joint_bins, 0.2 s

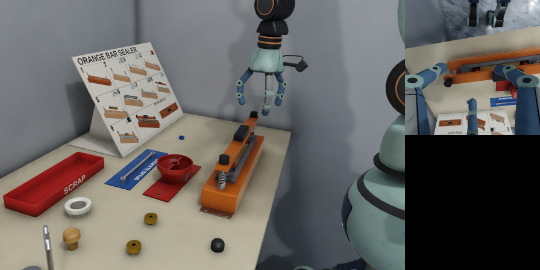R joints 17 2 129 4 39 -80, 309 -97 179, 0 -1 -100, 49 87 -1, 95, tips 0 -61 146, 46 27 147, -46 27 147. Torso joints 212. Base. Camera 51 748 437, 42 -82 -38, -88 -48 7

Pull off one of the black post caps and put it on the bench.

105 124 135 122 124 184 138 128 133 128 123 125 128 133 125 128 128 128 128 128
